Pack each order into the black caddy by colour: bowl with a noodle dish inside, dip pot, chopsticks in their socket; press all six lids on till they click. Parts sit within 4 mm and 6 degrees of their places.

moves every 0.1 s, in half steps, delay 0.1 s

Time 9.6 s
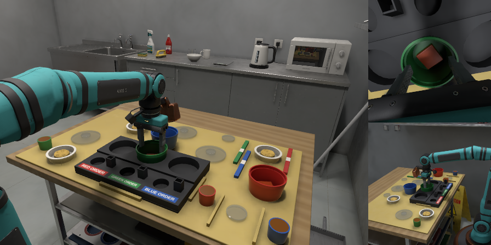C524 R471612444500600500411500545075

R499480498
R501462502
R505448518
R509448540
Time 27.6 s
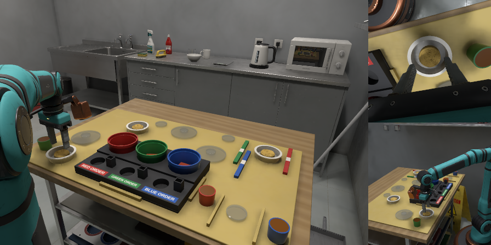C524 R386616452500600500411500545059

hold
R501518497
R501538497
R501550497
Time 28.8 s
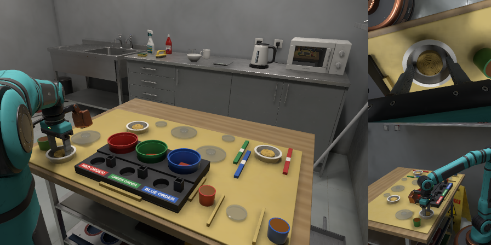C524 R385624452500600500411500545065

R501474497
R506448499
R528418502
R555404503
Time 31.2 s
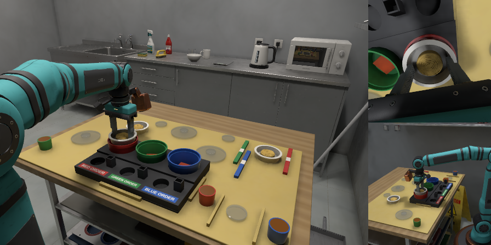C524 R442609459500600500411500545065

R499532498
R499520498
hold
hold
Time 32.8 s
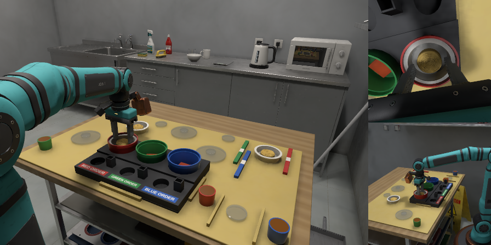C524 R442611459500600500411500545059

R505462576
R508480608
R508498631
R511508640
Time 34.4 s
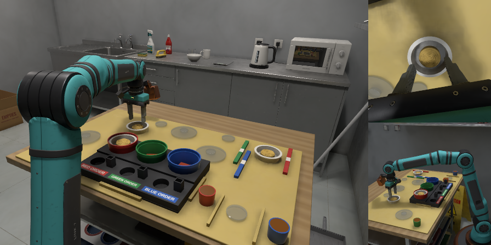C524 R446616513500600500411500545059

R501536497
R499548498
R499544498
R499528498
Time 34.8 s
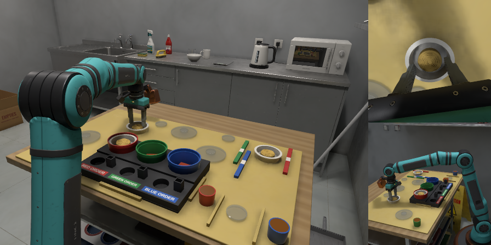C524 R446621513500600500411500545059

R501512497500500500508
hold
hold
hold
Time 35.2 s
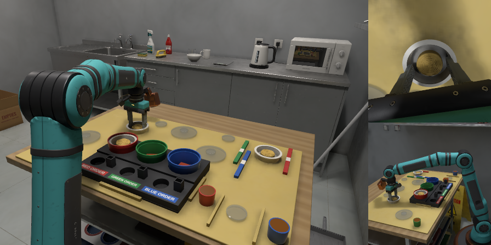C524 R446624513500600500411500545066

hold
hold
R501476497
R502450495
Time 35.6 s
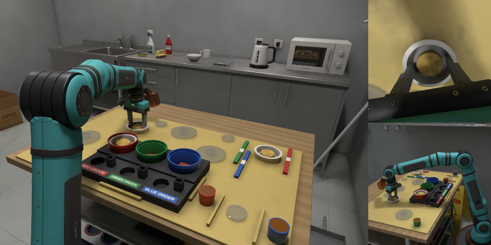C524 R446624513500600500411500545066

R504416482
R511398465
R522398437
R533412411
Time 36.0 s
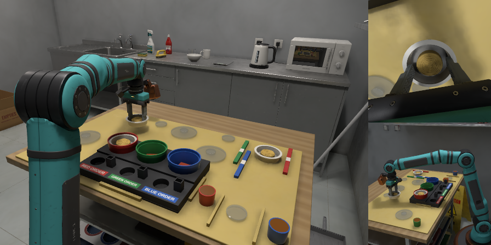C524 R447612510500600500411500545066

R541436387
R546458374
R545476369
R547484368
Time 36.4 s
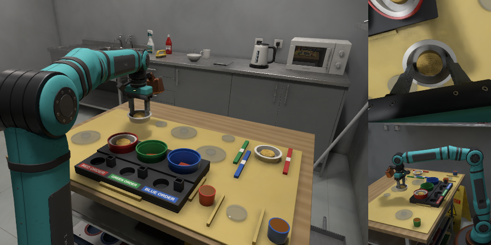C524 R454602493500600500411500545066

R547488368
R549490367
R548490365
R546492366
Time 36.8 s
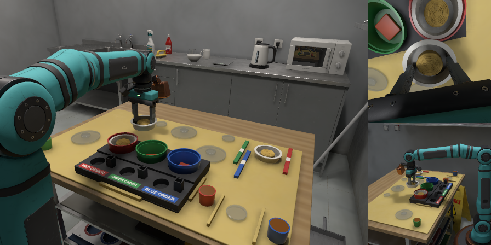C524 R461600471500600500411500545066

R546498369
R543506377
R535518401
R524526429
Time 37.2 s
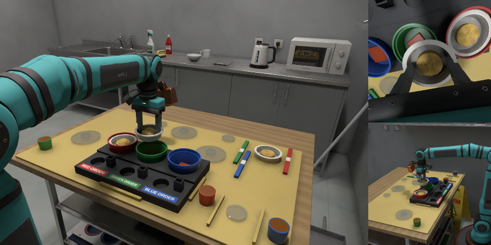C524 R468600453500600500411500545066

R514522461
hold
R501502493
hold
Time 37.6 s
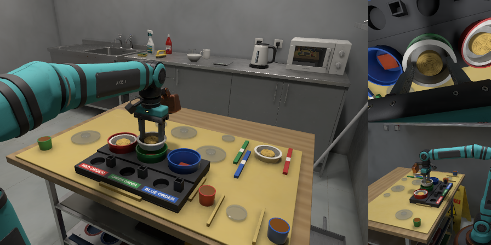C524 R472604444500600500411500545066

hold
hold
R499516498
R499534498
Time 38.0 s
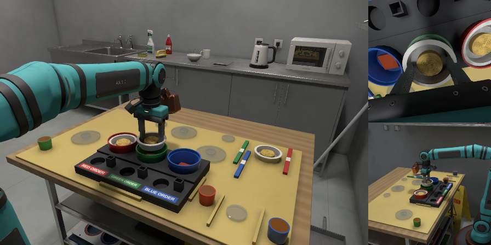C524 R471604444500600500411500545066

R499548498
R500548500
R499540498
R499532498
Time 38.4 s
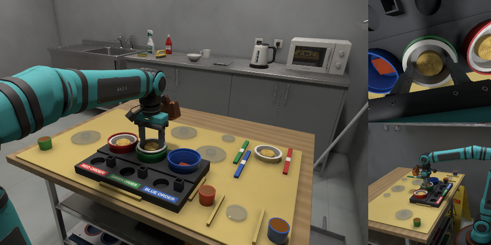C524 R471610444500600500411500545066

R499520498
hold
hold
hold
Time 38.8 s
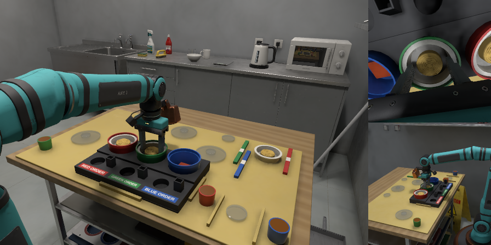C524 R471615444500600499411500545065

R499500498502500499493
hold
hold
hold
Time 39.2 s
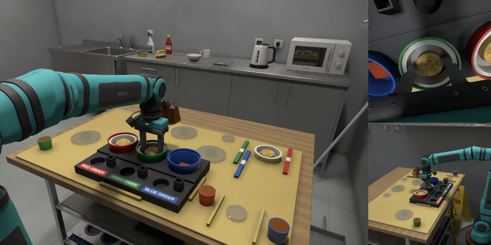C524 R471615444500600500411500545059

hold
hold
R499476498
R502456499
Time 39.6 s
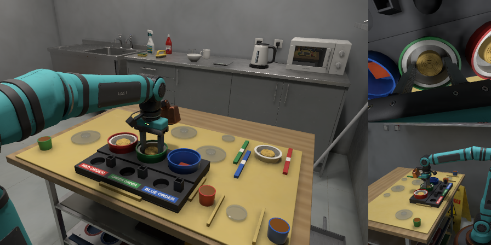C524 R471615444500600500411500545059

R516440501
R536442504
R572456508
R603472513
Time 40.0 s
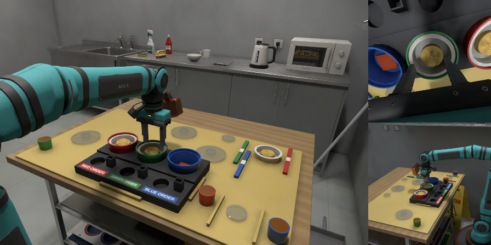C524 R475606444500600500411500545059

R627488516
R637498518
R641504518
R641506518
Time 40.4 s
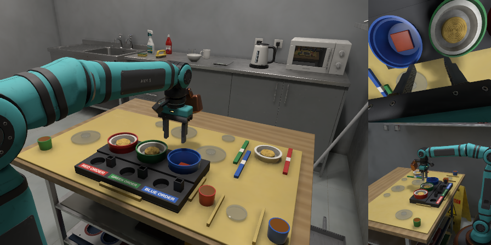C524 R495604447499600500411499545059

R643508517
R641508518
R641506518
R641506518
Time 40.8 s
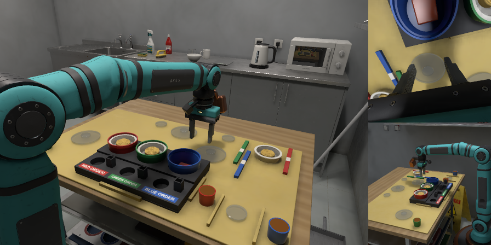C524 R518606450499600500411499545059

R641506518
R641508518
R640508519
R640508519
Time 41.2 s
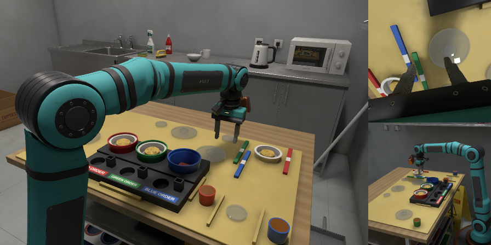C524 R541607454499600500411499545059

R640508519
R639508517
R634514517
R627520516
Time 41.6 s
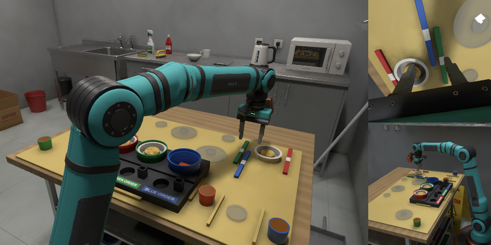C524 R565609457499600500411499545059

R601530514
R572534508
R536526504
hold
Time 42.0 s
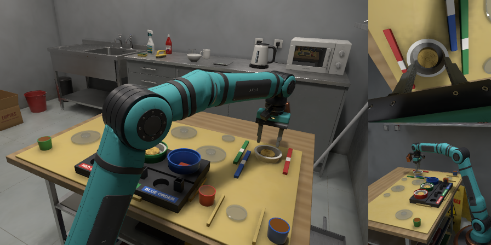C524 R581614459499600500411499545059

hold
R497498499
hold
hold
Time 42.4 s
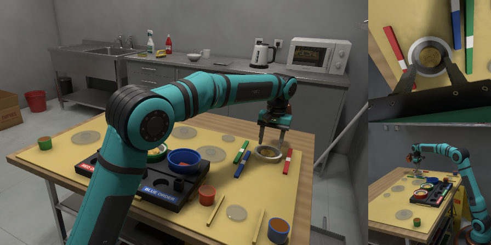C524 R582615459500600500411500545059

hold
hold
R496496500
hold
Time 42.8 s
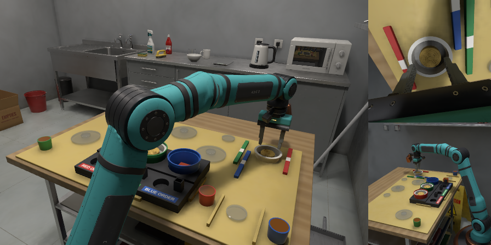C524 R582616459500600500411500545059

hold
hold
R497496499
hold
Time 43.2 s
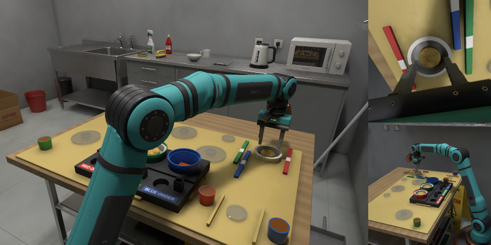C524 R582615459500600500411500545059

hold
R497516499
R497536499
R497550499
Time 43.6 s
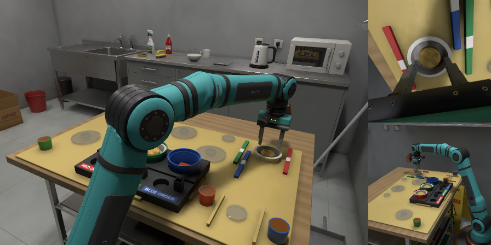C524 R582616459500600500411500545059

R497546499
R496528497
R496512497500500500509
hold
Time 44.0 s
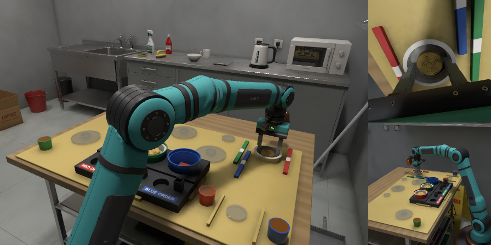C524 R582624459500600500411500545059

hold
hold
hold
hold
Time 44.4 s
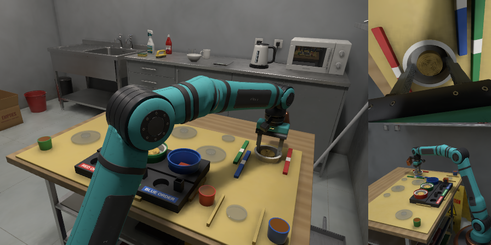C524 R582624459500600500411500545065

R497476499
R492454497
R470430489
R442422478
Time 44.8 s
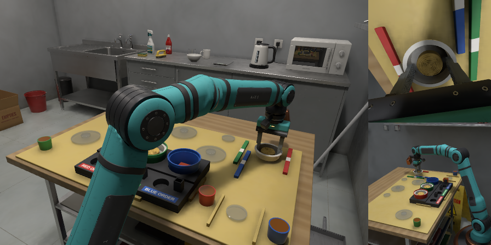C524 R582620459500600500411500545065

R411426467
R392440459
R380458453
R375468453
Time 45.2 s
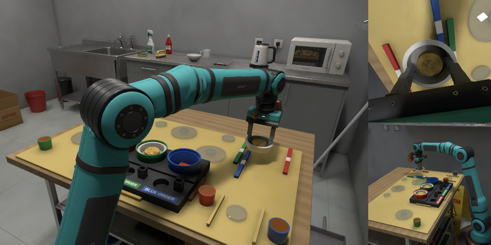C524 R568610454500600500411500545065

R371474454
R371476453
R370476452
R370476452
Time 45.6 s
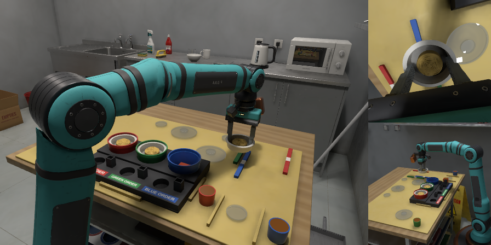C524 R547606447500600500411500545065

R372476451
R372476451
R372478451
R370480452
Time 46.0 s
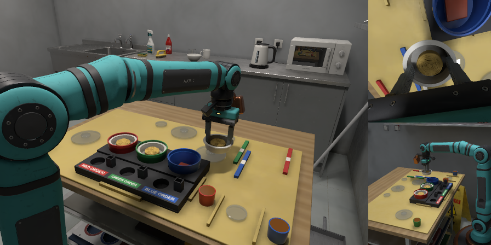C524 R527602439500600500411500545065

R373486453
R381492455
R405506463
R431518475
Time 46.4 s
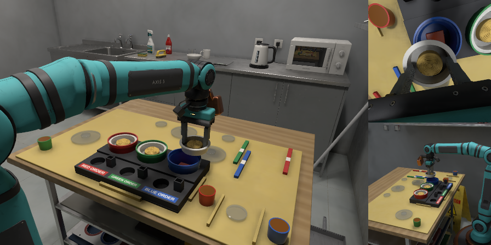C524 R506600431500600500411500545065

R461518486
hold
hold
hold
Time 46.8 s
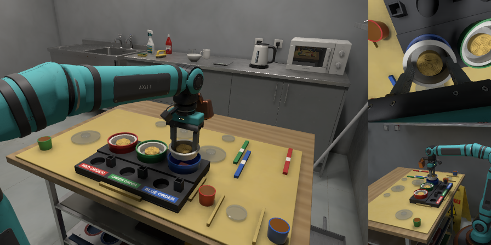C524 R500603429500600500411500545065

R499498498
hold
hold
hold
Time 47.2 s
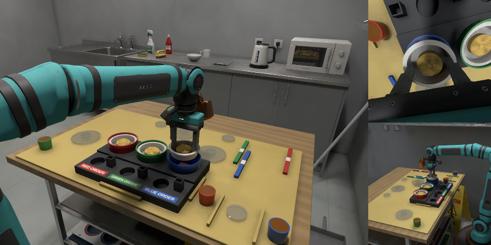C524 R500603429500600500411500545065

R501498497
hold
hold
R499498498
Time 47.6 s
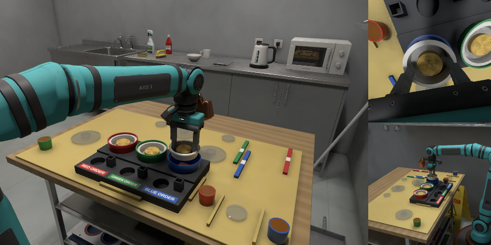C524 R500603429500600500411500545065

hold
hold
R499516498
R499534498
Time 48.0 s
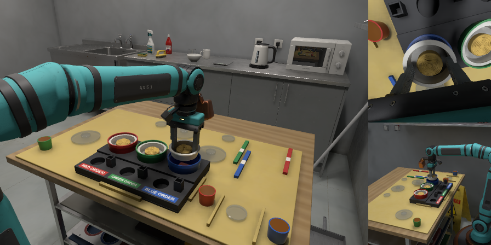C524 R500603429500600500411500545065

R499548498
R499548498
R497542499
R497534499
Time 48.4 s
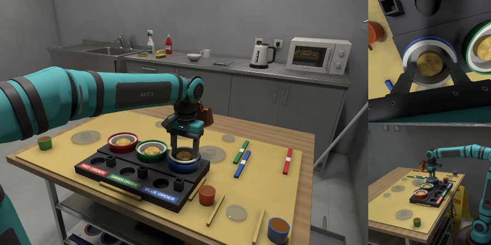C524 R500611429500600500411500545065

R497520499
R499510498
hold
hold
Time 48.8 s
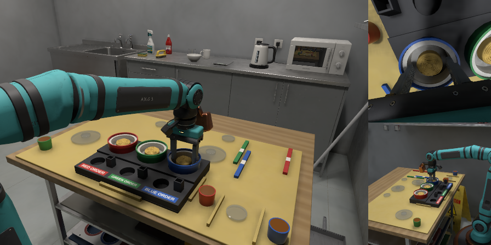C524 R500615429500600500411500545065

R499500498500500500493
hold
hold
hold
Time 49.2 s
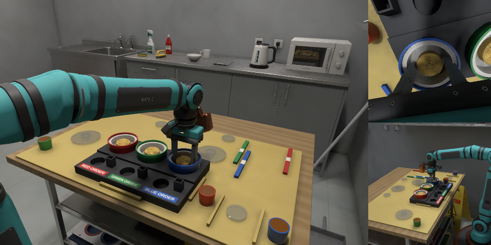C524 R500615429500600500411500545058

hold
hold
R500476500
R501456497
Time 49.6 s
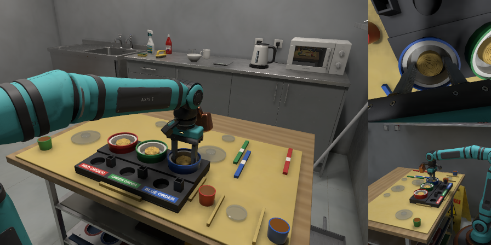C524 R500615429500600500411500545058

R510440488
R521442471
R546454445
R567470421
